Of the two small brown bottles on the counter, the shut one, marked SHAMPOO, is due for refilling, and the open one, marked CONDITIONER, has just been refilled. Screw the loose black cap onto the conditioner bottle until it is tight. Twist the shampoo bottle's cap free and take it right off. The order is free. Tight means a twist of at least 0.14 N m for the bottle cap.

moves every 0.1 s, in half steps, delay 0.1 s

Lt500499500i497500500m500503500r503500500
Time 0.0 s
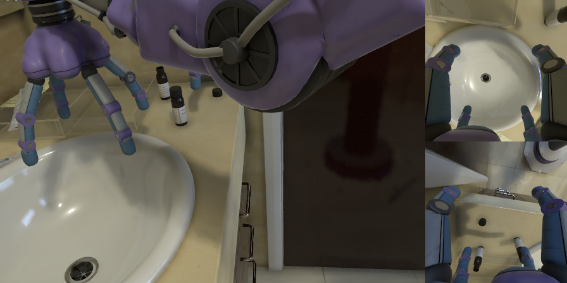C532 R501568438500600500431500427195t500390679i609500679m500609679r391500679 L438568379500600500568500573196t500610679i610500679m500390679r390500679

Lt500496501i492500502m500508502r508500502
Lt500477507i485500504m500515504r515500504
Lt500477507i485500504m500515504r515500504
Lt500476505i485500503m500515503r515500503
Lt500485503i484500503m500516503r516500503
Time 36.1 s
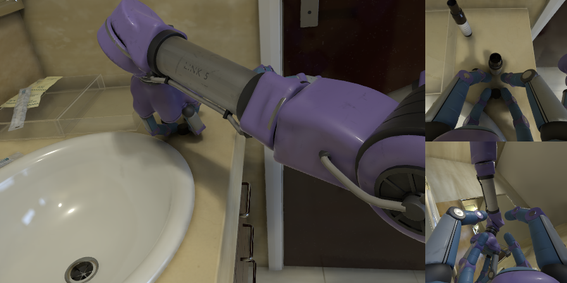C532 R516564382448436444481445581060t500460679i540500679m500540679r460500678 L474584410508581558578458547035t500527679i527500679m501473679r474501679

Lm494504498r504494498
Lt500504500i505500500m494500498r499494498
Lt500516500i517500500m494485498r485494498
Lt500516500i517500500m494481498r482494498
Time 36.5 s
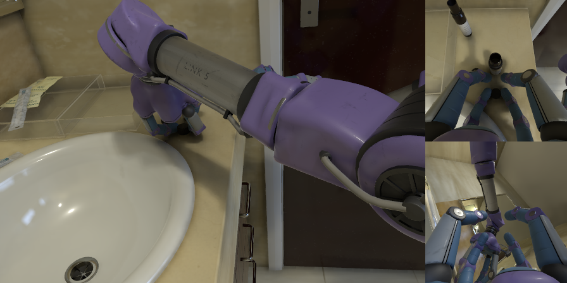C532 R516564382448436444481445581060t500460679i540500679m500540679r460500678 L474584410508581558578458547039t500530679i529500679m500472678r472500678

Lm496481499r481496499
Lm498483501r484498501
Lm500486503r486500503
Lm500487503r488500503
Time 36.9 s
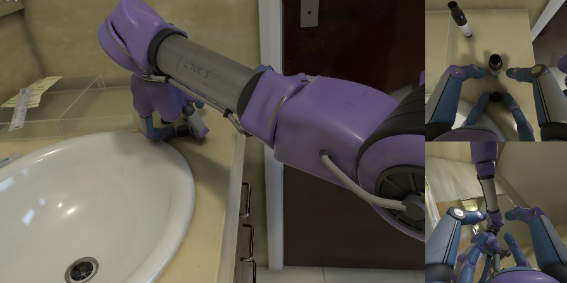C532 R516564382448436444481445581060t500460679i540500679m500540679r460500678 L474583410508581559578458546066t500544679i544500679m496458675r458496675

Lm501487504r488501504
L499506496m501487504r489501505
L496474488500502502500m502488504r489502505
L491436481501504504500m501489504
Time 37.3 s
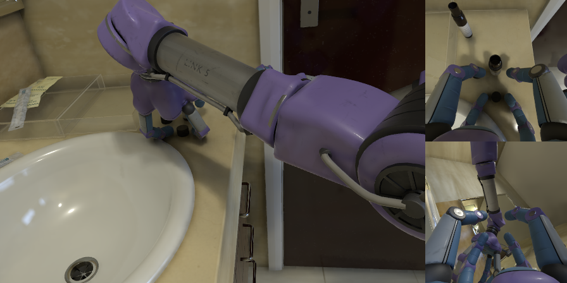C532 R516564382448436444481445581060t500460679i540500679m500540679r460500678 L474582410508581558578459547072t500544679i545500679m498453678r453498678

L483410495502506510500m501498502r501501501
L476408516502506512500m501507499r507501499
L473420545502500510500m501510499r508501499
L470436565501492506500m501508499r506501499
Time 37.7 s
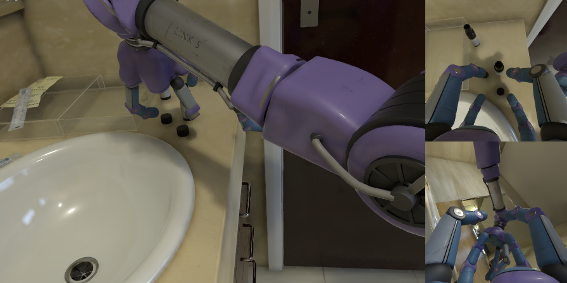C532 R516564382448436444481445581060t500460679i540500679m500540679r460500678 L470564411504581559583464543075t500544679i545500679m499450680r451499680

L470454582502486502500
L471468588504482499500
L476486593506478497500
L479500596505474495500
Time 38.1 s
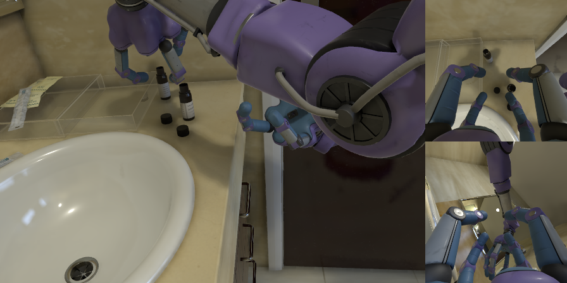C532 R516564382448436444481445581060t500460679i540500679m500540679r460500678 L463555428498580560577463552069t500544679i545500679m500455679r455500679

L480510594507470493500
L481512588509470493500
L487510569507474495500
L491508548506482497500
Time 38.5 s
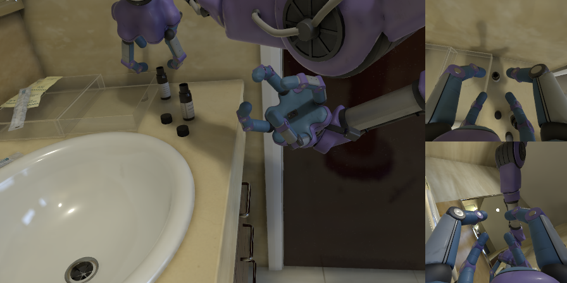C532 R516564382448436444481445581060t500460679i540500679m500540679r460500678 L459557448490578562563457564069t500544679i545500679m500455679r455500679

L496504523504490499500
L499502506
L502502500502498500500
hold
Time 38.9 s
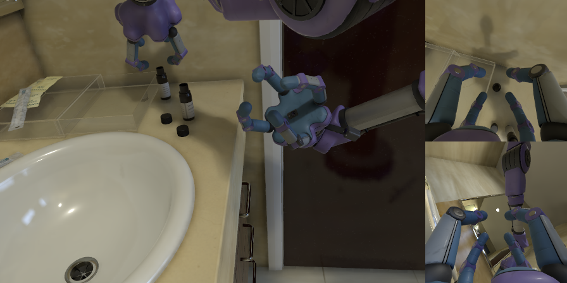C532 R516564382448436444481445581060t500460679i540500679m500540679r460500678 L458558452487577563558455567069t500544679i545500679m500455679r455500679

L500504502t500495500i495500500m500506500r505500500
L498518512t500488500i488500500m500513500r512500500
L496534523t500488500i488500500m500513500r512500500
L497540519t500488500i487500500m500514500r513500500
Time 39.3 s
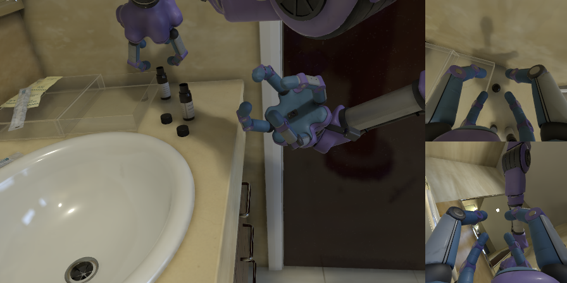C532 R516564382448436444481445581060t500460679i540500679m500540679r460500678 L458561454487577563558454567053t500536679i538500679m500463680r462500679

L499534508t500489500i487500500m500508500r513500500
L498522502t500495500i494500500m500507499r506500500
L498510500t500496500i494500499m500505499r506500499
Lt500497498i495500497m500507497r506500497
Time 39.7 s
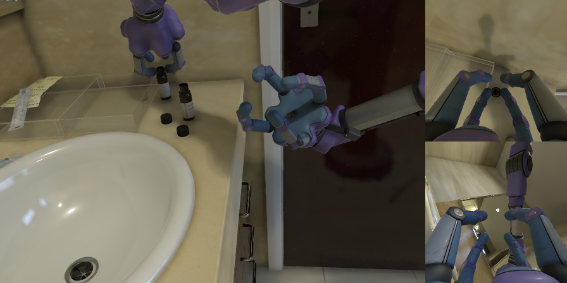C532 R516564382448436444481445581060t500460679i540500679m500540679r460500678 L458567456487576563558454567032t500525679i526500679m500474679r474500679

Lt500493496i489500494m500512494r511499494
Lt500490494i485500492m499517491r516499491
Lt500492496m498516492r515498492
hold
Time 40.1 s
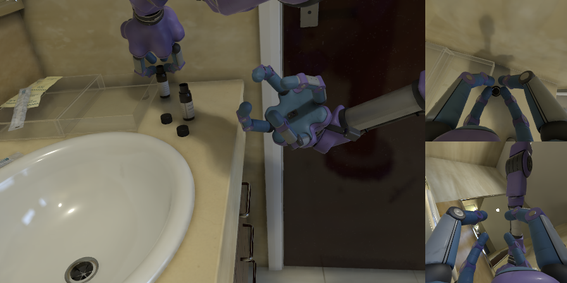C532 R516564382448436444481445581060t500460679i540500679m500540679r460500678 L458567456487577563558454567015t500516674i513500673m505481676r480505676

hold
hold
Li499500499m494509495r509494495
Lt500501500i500500501m494508496r508494496
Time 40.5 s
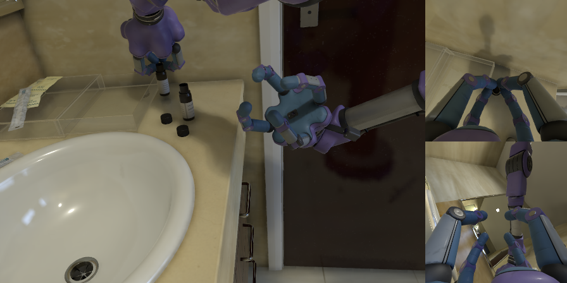C532 R516564382448436444481445581060t500460679i540500679m500540679r460500678 L458567456487577563558454567012t500514673i511500672m505483675r481506675

Lt500501501i501500501
Lt500501501m495507497r507494497
L500498500
L500496500t500508504i512500506m496494503r496496503
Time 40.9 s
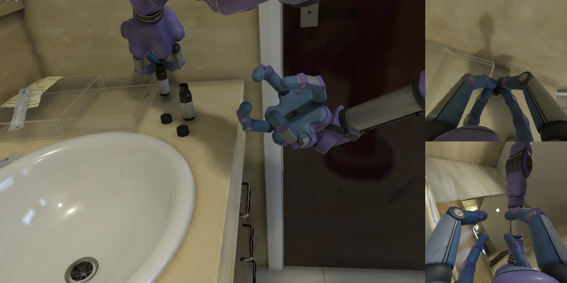C532 R516564382448436444481445581060t500460679i540500679m500540679r460500678 L458567456487576563558454567014t500516674i512500672m505482676r481506676

L500492500m495493504r495495504
L500486498i509500505m494493503r495494503
L501478496m495497502r498494502
L501474494t500500501m496499500
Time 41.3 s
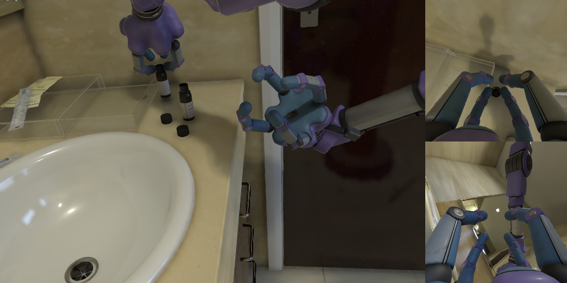C532 R516564382448436444481445581060t500460679i540500679m500540679r460500678 L458564456487576563558454567030t500523678i523500679m500474680r474500680

L501472494m497501500r501497500
L501482496m498503498r503498498
Lm499504498r504499498
Lm499505498r504499498
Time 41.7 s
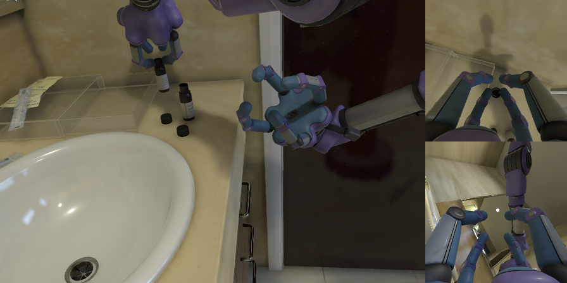C532 R516564382448436444481445581060t500460679i540500679m500540679r460500678 L458560455487576563558454567030t500523679i523500679m499473680r474499680

Lm499505498r505499498
Lm499505498
Lm499505498r505499497
Lm499506498r505499497
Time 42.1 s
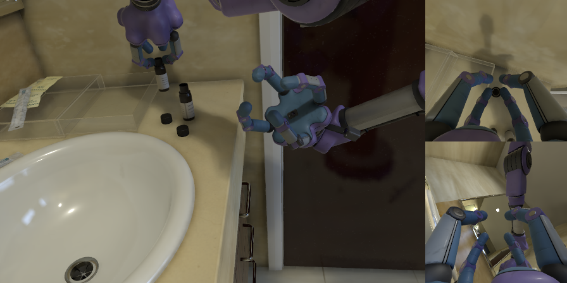C532 R516564382448436444481445581060t500460679i540500679m500540679r460500678 L458560455487576563558454567029t500523679i523500679m500475680r475500680

Lr505499497
Lr505498498
Lm498505498
L501500494m498505497
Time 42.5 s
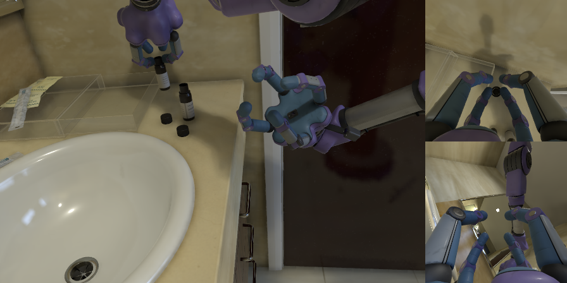C532 R516564382448436444481445581060t500460679i540500679m500540679r460500678 L458560455487576563558454567027t500523679i523500679m501476680r476501679

L499500468500502500500r505497498
L499500439500504500500m497505497
L496500420m497505498r505496498
L491498406
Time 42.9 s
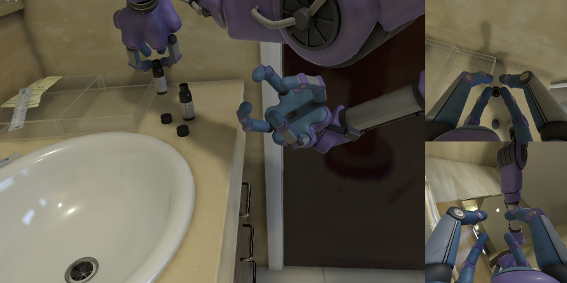C532 R516564382448436444481445581060t500460679i540500679m500540679r460500678 L458560444488576563559455566027t500523679i523500679m501477679r476501679

L486496399m496505498
L486496397
L495506404500498498500r505496498
L511524413
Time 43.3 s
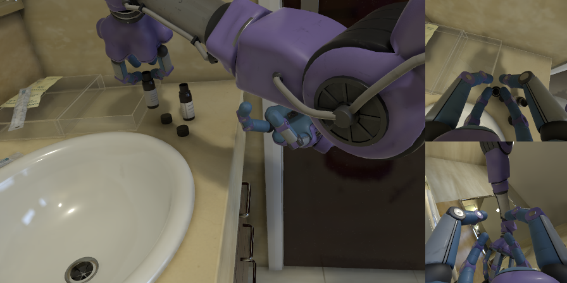C532 R516564382448436444481445581060t500460679i540500679m500540679r460500678 L456560422487576564559454567027t500523679i523500679m501477679r476501679

L517536439r506495497
L510538472498500500500m496506498
L501528494
Lm495506498
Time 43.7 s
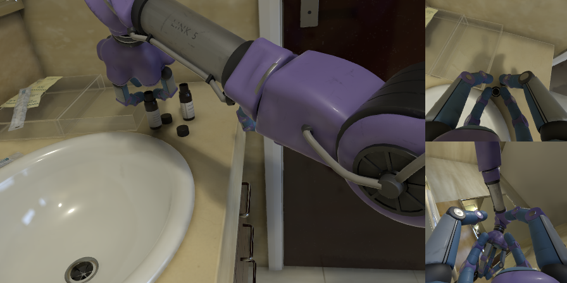C532 R516564382448436444481445581060t500460679i540500679m500540679r460500678 L458567414487577563559455567027t500523679i523500679m501476679r477501679

L500502500m495506497
Lm495506497
hold
Lr506495497
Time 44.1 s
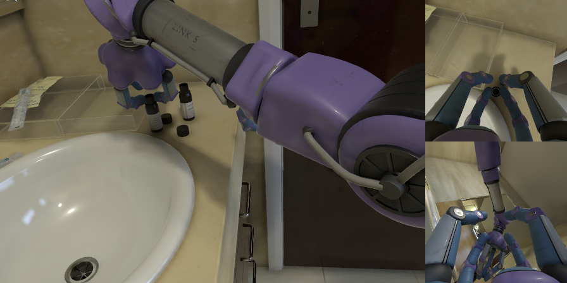C532 R516564382448436444481445581060t500460679i540500679m500540679r460500678 L458567414487577563559455567027t500523679i523500679m501476679r477501679

L500500500t500512500i512500500m495493497r493494498
Lt500514500i514500500m494489497r488494498
Lm495487498r487495498
Lm497489500r489498500
Lm502495502r495503501
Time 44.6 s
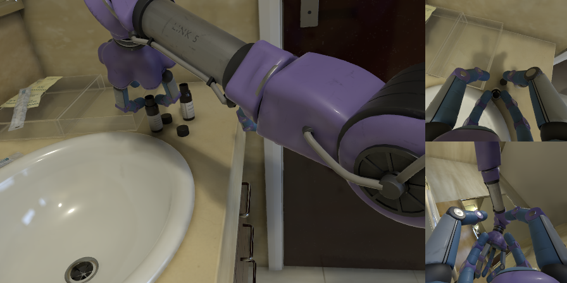C532 R516564382448436444481445581060t500460679i540500679m500540679r460500678 L458567414487577563559455567051t500536679i536500679m495466676r465495676

Lm504499502r499504502
Lm504501502r501504502
hold
L501482496498500500500
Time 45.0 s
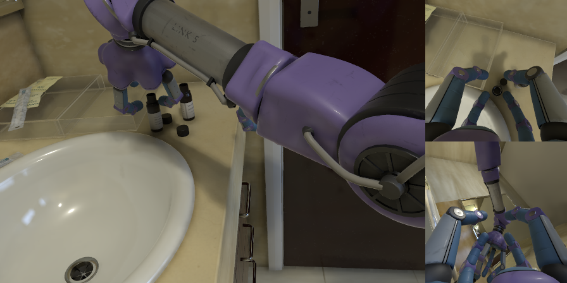C532 R516564382448436444481445581060t500460679i540500679m500540679r460500678 L458567414487577563559455567055t500537679i537500679m499463679r462499679

L504454487494504503500
L509446482487510508500
L518466483479516509500
L522488486473520508500
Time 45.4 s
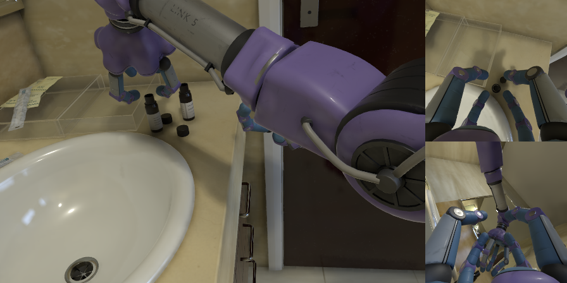C532 R516564382448436444481445581060t500460679i540500679m500540679r460500678 L459559411487580559563462567054t500537679i537500679m500463679r463500679

L524498488469522509500
L529504489466522505500
L531508491466520503500
L527510494468520501500
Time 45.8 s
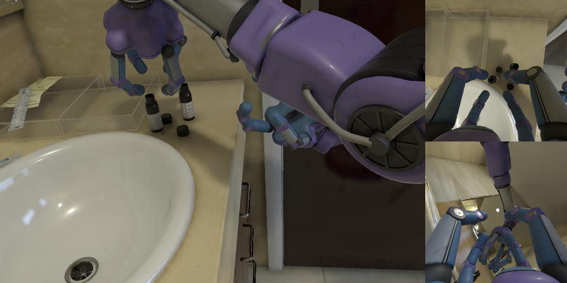C532 R516564382448436444481445581060t500460679i540500679m500540679r460500678 L465559408490591541575480563054t500537679i537500679m500463679r463500679

L525510494469520497500
L521514495469520495500
L520522497469520495500
L518538499469518493500
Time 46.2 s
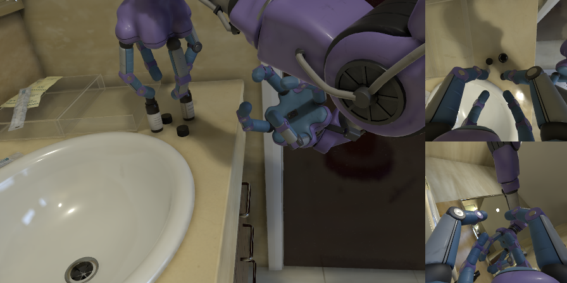C532 R516564382448436444481445581060t500460679i540500679m500540679r460500678 L470562406496598520584492554054t500537679i537500679m500463679r463500679

L514560500467510495500
L510572500473504498500
L506566501
L500546500
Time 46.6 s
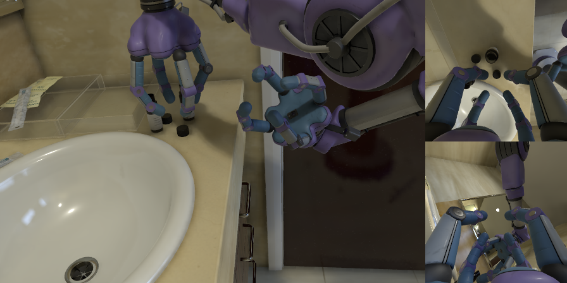C532 R516564382448436444481445581060t500460679i540500679m500540679r460500678 L474575405500600499588500548054t500537679i537500679m500463679r463500679

hold
L500504500
hold
hold
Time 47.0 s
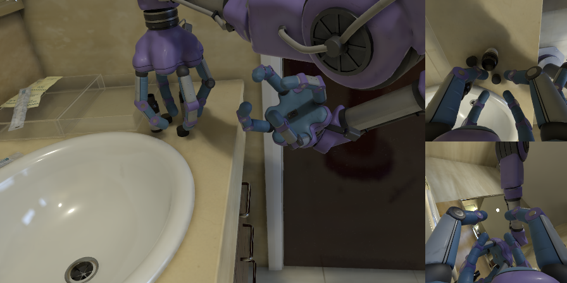C532 R516564382448436444481445581060t500460679i540500679m500540679r460500678 L473580405500600500588500548054t500537679i537500679m500463679r463500679

L500510500t500495500i490500500m500510500r510500500
L500522500
L500526498t500495500i495500500m500506500r506500500
L500524498t500495500i496500500m500504500r504500500
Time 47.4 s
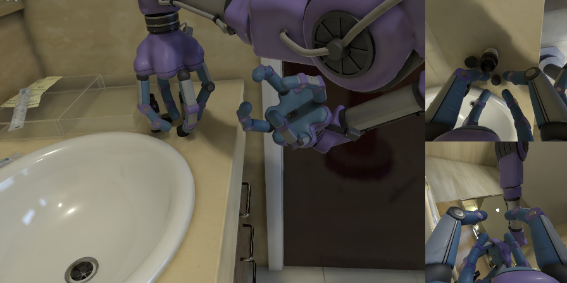C532 R516564382448436444481445581060t500460679i540500679m500540679r460500678 L473583405500600500587500548042t500532679i529500679m500471679r471500679

L500520500t500499499i499500499m500502499r501500499
L500516500t500496498i493500497m500507497r507500497
L500512500t500499500i499500500m500501500r501500500
L500508500t500495499i494500498m500506498r506500498
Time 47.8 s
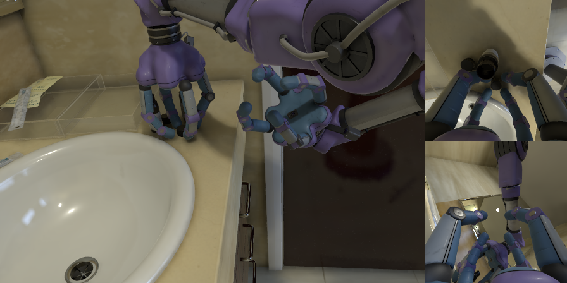C532 R516564382448436444481445581060t500460679i540500679m500540679r460500678 L473587405500600500587500548034t500528678i525500677m500475678r475500678

L500508500t500492497i489500495m500511495r511500495
L500508498t500489495i484500492m501515492r515500492
Lt500493497i489500495m501511495r511500495
Lt500506504i508499504m501490505r492500504
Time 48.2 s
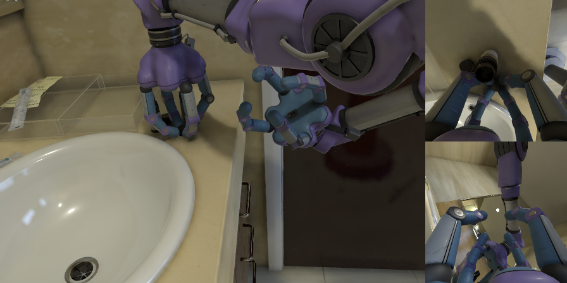C532 R516564382448436444481445581060t500460679i540500679m500540679r460500678 L474587405500600500588500548020t500522675i520501676m500482675r480500675

Lt500506503i505499503m500494503r495500503
L500504500t500501500i497499498m500503498r503500498
L502506500t500493497i487500494m500512494r512500494
Lt500491496i485500493m500515493r514500493
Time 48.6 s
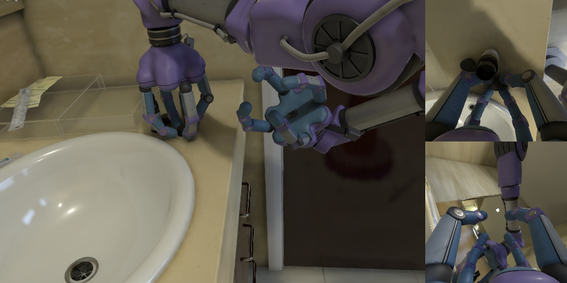C532 R516564382448436444481445581060t500460679i540500679m500540679r460500678 L473587405500600500587500548024t500523676i521500676m500480676r479500676

L502504500m500511495
hold
L500502498
L500500498
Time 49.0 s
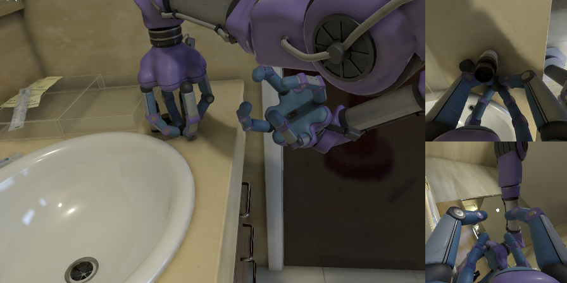C532 R516564382448436444481445581060t500460679i540500679m500540679r460500678 L474587405500600500587500548020t500522676i520500676m500482676r480500676

L500496498
L500490500
L500484502
L500476502
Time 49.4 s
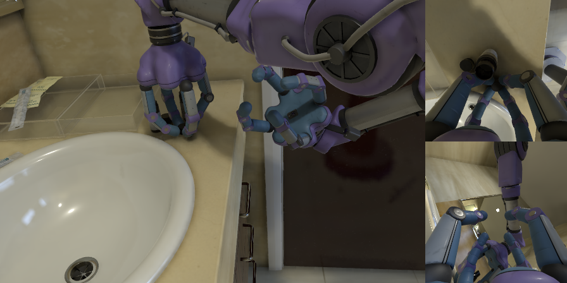C532 R516564382448436444481445581060t500460679i540500679m500540679r460500678 L474585405500600500588500548020t500522676i520501676m500482676r480500676

L500472500
L500466500
L500468500
L500478502
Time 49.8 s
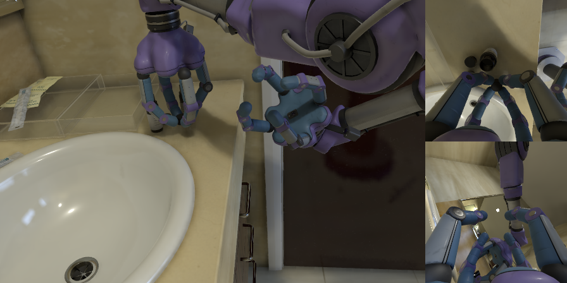C532 R516564382448436444481445581060t500460679i540500679m500540679r460500678 L474578405500600500587500548020t500522676i520501676m500482676r480500676

hold
hold
hold
L497460494500496500500
L491422491500488500500
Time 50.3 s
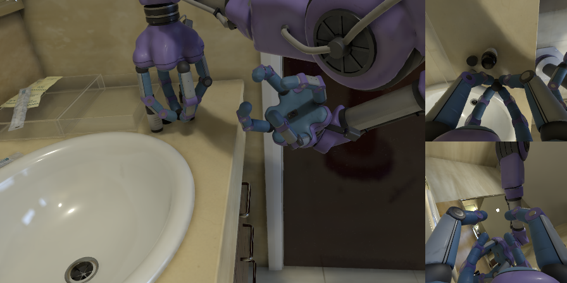C532 R516564382448436444481445581060t500460679i540500679m500540679r460500678 L474577405500600500587500549020t500522676i520501676m500482676r480500676

L479424495500476500500
L468452501498466498500
L460470504498464498500
L456478505500464500500
